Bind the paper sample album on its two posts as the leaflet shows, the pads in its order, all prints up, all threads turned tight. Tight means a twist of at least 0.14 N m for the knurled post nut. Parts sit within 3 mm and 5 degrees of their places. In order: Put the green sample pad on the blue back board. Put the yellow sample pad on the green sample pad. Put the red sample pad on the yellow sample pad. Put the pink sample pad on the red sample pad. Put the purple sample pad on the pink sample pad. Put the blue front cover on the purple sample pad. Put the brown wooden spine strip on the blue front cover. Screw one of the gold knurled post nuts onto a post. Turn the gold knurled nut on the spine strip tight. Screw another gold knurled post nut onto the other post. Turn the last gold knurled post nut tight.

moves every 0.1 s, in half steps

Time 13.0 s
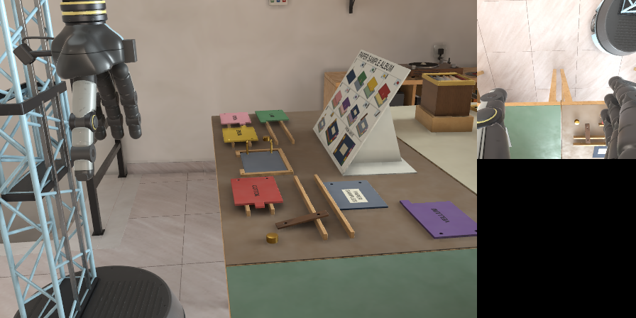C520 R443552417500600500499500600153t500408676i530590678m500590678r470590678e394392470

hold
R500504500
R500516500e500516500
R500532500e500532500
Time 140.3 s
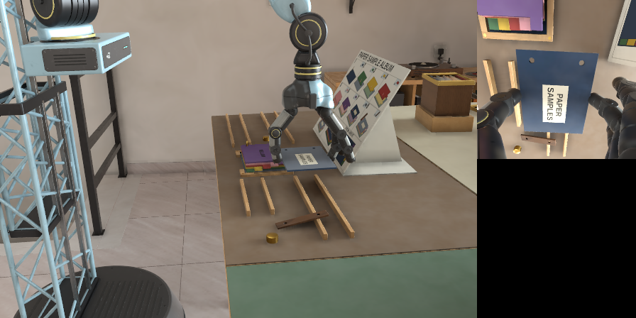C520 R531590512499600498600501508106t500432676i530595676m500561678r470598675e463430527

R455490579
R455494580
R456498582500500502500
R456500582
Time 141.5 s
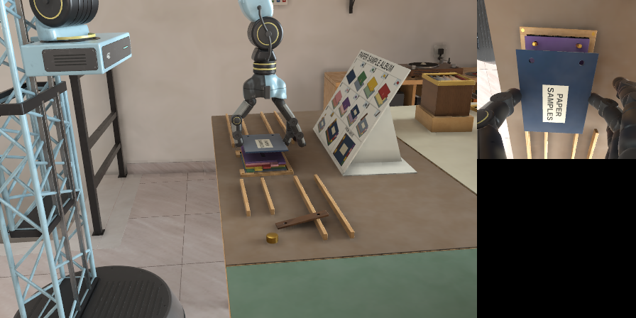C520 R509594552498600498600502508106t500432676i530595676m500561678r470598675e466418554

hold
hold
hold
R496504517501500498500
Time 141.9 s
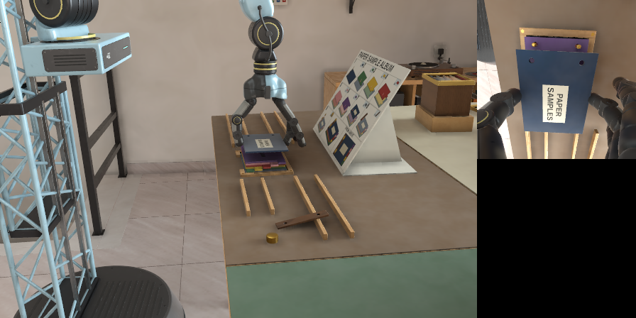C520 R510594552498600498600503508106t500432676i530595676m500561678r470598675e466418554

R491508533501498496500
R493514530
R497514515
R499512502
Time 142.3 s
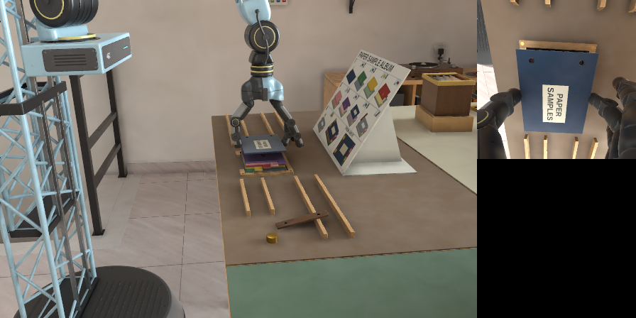C520 R509596557499600498600501509106t500432676i530595676m500561678r470598675e467419557

R500504498
hold
hold
R500504498
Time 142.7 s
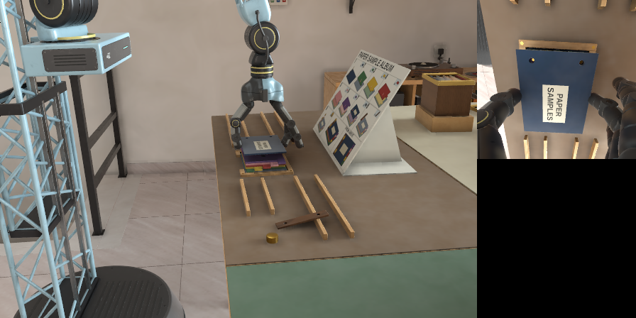C520 R509597557499600498600501509106t500432676i530595676m500561678r470598675e468419557

R500508500
R500512500
R500512500
R500516500
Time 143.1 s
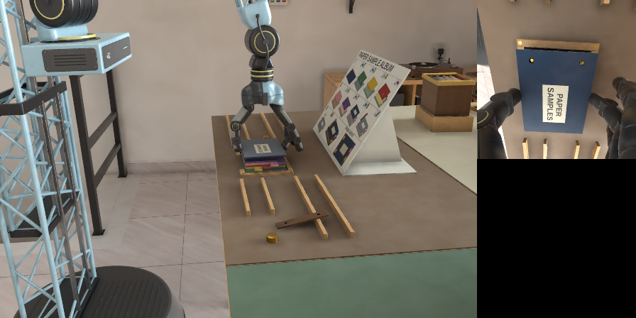C520 R509599557499600498600501509106t500432676i530595676m500561678r470598675e469421557

R500518500
R500514500
R500506500
hold
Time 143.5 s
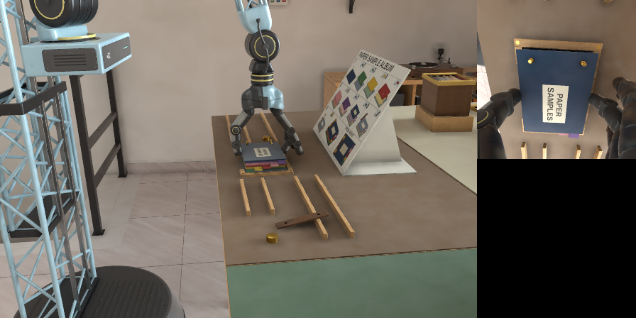C520 R509602557499600498600501509106t500432676i530595676m500561678r470598675e471423557

hold
Rt500509500m500487500
Rt500499500m500499500
Rm500501500
hold
Rt500500501m500501500
Rt500499500
Rt500497501m500503500
hold
Rt500497500i500504498r500503498
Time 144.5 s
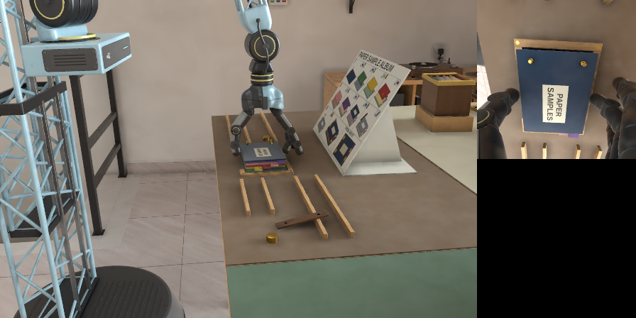C520 R509602557499600498600501509116t500427677i530595676m500566678r470598675e471423557

Rt500496500i500515492m500505500r500515491
Rt500496499i500520489m500507500r500516490
Ri500519488r500516489
Ri500515489m500503500r500514490
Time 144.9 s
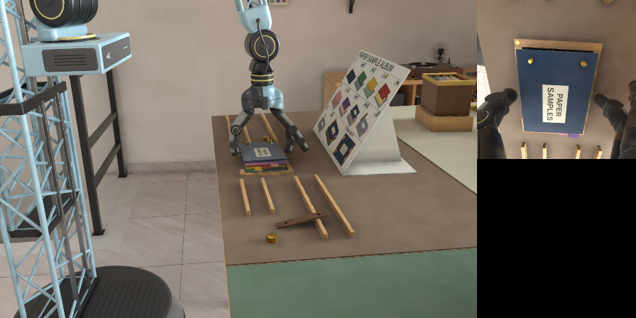C520 R509602557499600498600501509125t500424676i530615664m500572678r470615665e471423557

Rt500499500i500510492r500511492
Rt500501500i500507494
Rt500503500r500502498
Rr500501499
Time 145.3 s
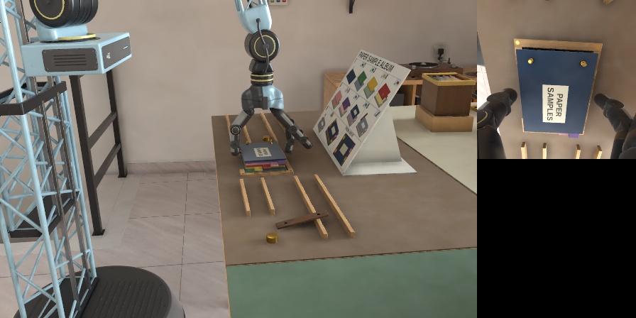C520 R509602557499600498600501509125t500425676i530624657m500572678r470622659e471423557

R500492500t500503500m500497500r500502498
R500476500500502500500t500505500m500493500
R502464489500506500500t500508500m500490500
R504460472500514500500t500510500m500489500
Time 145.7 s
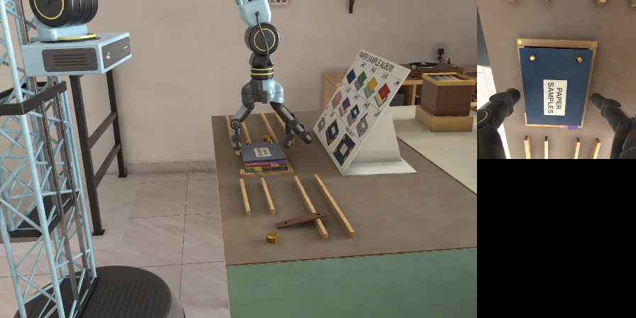C520 R509596555499600498600501506111t500430676i530624657m500565678r470622660e468420557

R509464451502522500500t500509500m500489500
R511468436504530499500t500507500m500489500
R513476423504534501500t500506500m500489500
R514484419506538499500t500507499m500488497
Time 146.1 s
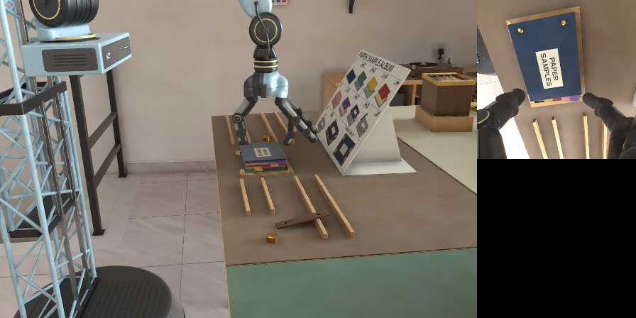C520 R511590542499600501599501484090t500438676i530624657m500551678r470622660e462417548

R515492414506540499500t500508500m500488492
R514492412506540499500t500509500m500489488
R514494412504540499500t500509500m500490485
R514496412503540497500t500509497m500490489
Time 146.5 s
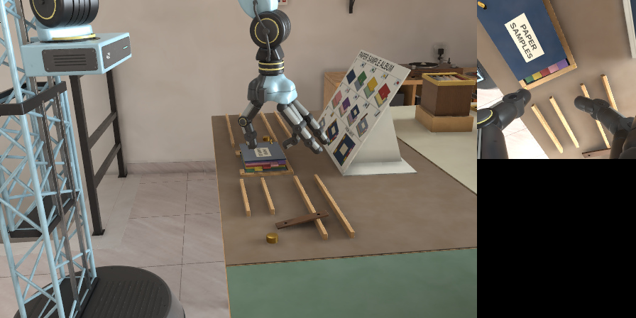C520 R514589524501600504590501457064t500448676i530624657m500535663r470622660e459419537

R515498414503540497500t500510492m500490494
R514498412503540497500t500511488m500497499
R512498413503540497500t500511484m500496500
R515500414503540495500t500510488m500497500
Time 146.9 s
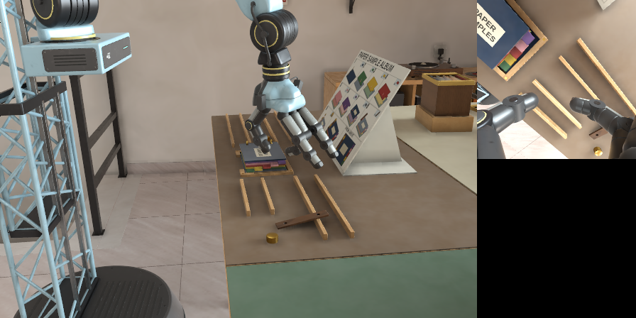C520 R517589506504600506574501433043t500463662i530624657m500529660r470622660e456422528

R513502415503540495500t500508493
R514504412501538496500t500507498
R514504412501538496500t500496505i500500501m500497499e490522459
R515506414501540496500t500501503i500495504m500488495r500499500
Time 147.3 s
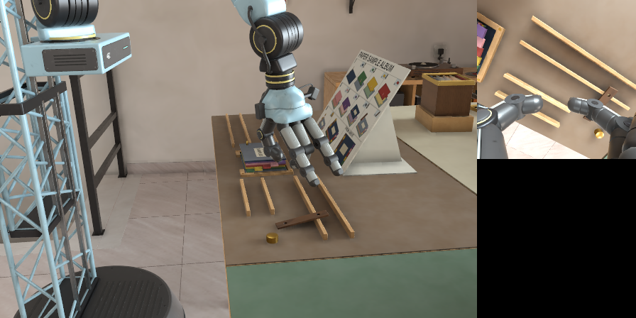C520 R520589488509599506552501415035t500467659i530625657m500525659r470622660e455427520

R513506415501540494500t500496500i500499500m500501500r500503497
R513508415501540494500t500502498i500501499m500503502
R514512419501538494500t500503498m500505502
R513518423501536496500t500505499i500505496m500503501
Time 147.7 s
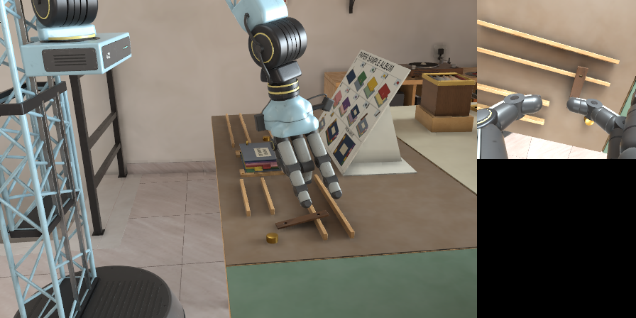C520 R522592471514599504526501404034t500468658i530622660m500525660r470621660e454433513

R511526432499532496500i500504496r500505496
R509532444499526496500i500502498
R506534464499518496500
R502532481r500501499
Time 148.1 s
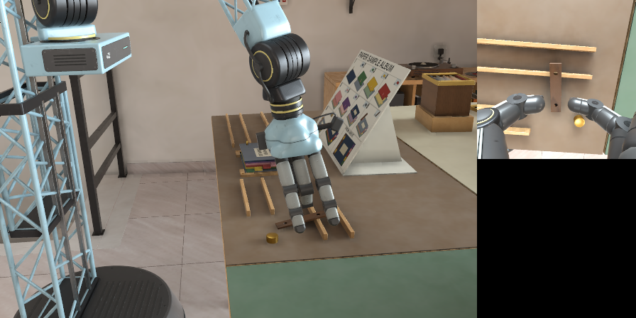C520 R524598461516599502510501400032t500471658i530624657m500527660r470625657e456440508

R501524494
hold
hold
hold
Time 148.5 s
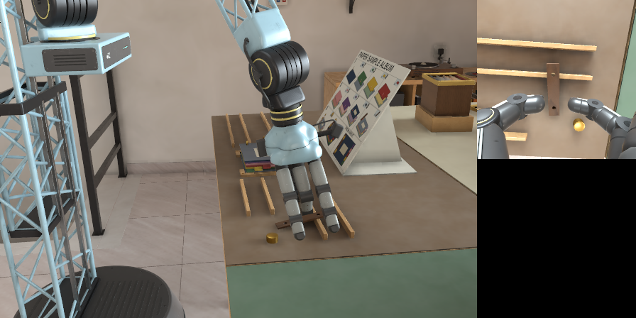C520 R524600460516599502510500400032t500471658i530624657m500527660r470625657e457443507

hold
R500514502500496500500
R499528504500490500500
R499534504500490500500
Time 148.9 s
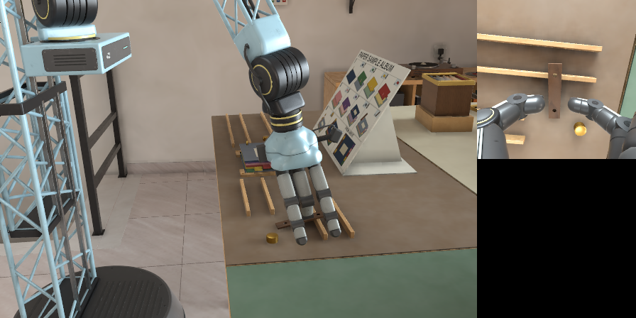C520 R524604461516599502514500401032t500471658i530624657m500527660r470625657e457445506

R503530503500494498500
R503526503
R502520501
R502510501500500500500
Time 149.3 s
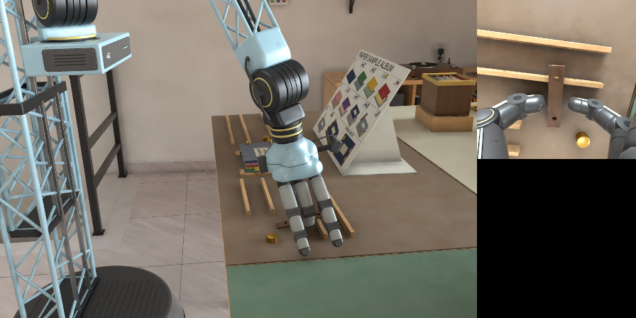C520 R524609461517599503516500401032t500471658i530624657m500527660r470625657e458449504

R500504502
hold
hold
Rt500501500m500498500
Rt500505500m500495500
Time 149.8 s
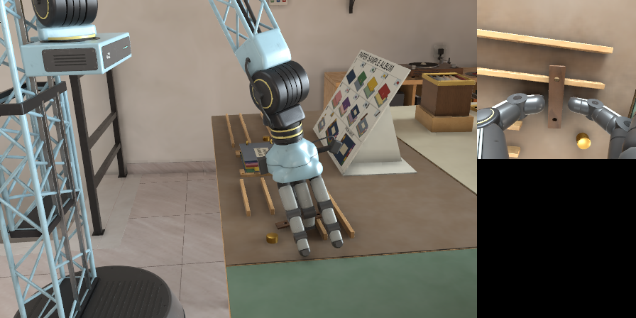C520 R524609461517599503516500401032t500471658i530624657m500526660r470625657e458449504

R500498498
Rm500495500
Rt500503500m500495500
Rt500503500m500495500
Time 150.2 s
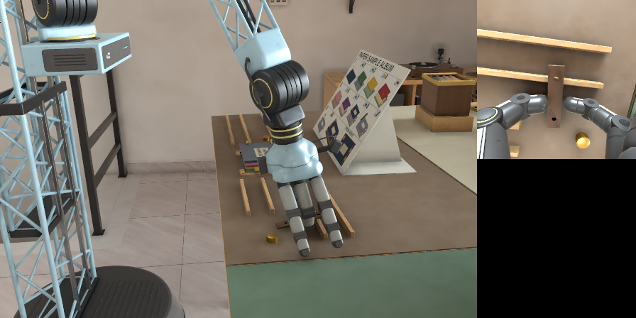C520 R524609461517599503516500401021t500476658i530624657m500520660r470625657e458449504

Rt500503500m500495500
Rt500504500m500495500
Rt500504500m500495500
Rt500502498i500499501m500495497r500499501
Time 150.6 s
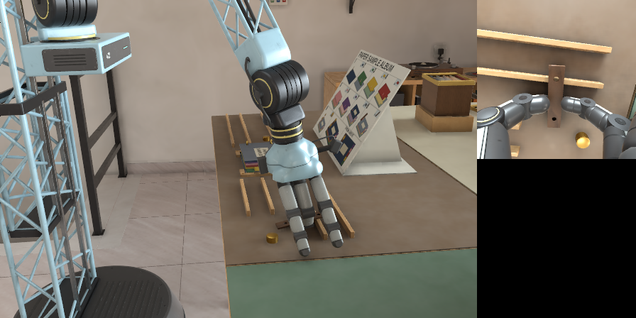C520 R524609461517599503516500401015t500478659i530624657m500516661r470625657e458449504

Ri500497503r500497503
Ri500495504m500496497r500496503
Rt500503498i500496503m500496498
Rt500505498i500497502m500494498r500497502
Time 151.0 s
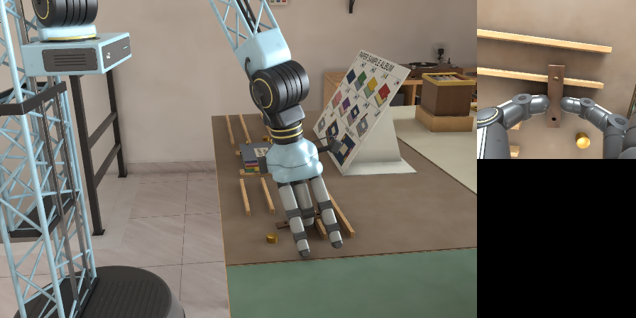C520 R524609461517599503516500401015t500478658i530620661m500516659r470621660e458449504

Ri500496503m500493497r500495504
Rt500506498i500495504m500492497r500494504
hold
Rt500507497i500496503m500490496r500496503
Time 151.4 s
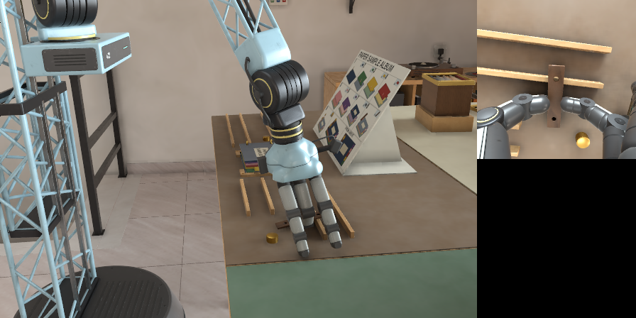C520 R524609461517599503516500401015t500478658i530615664m500516660r470615665e458449504

R502498500
R502492500t500508496i500497502m500488494r500497502
R500486500
R498480500t500509496i500497502m500486493r500497502
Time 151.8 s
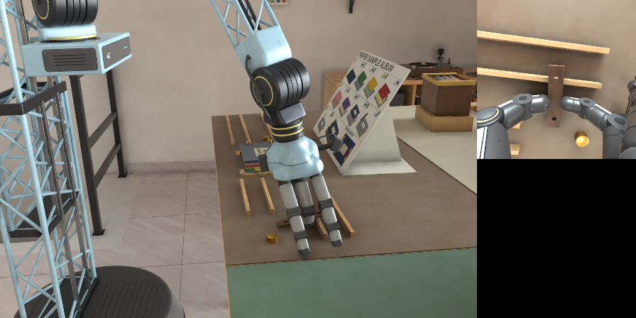C520 R525607461517599503516500401014t500478658i530612667m500516660r470611667e458448504

R500478500
R500476500t500510495i500497502m500485492r500498502
R500476500
R500484500t500511494i500497502m500484491r500497502
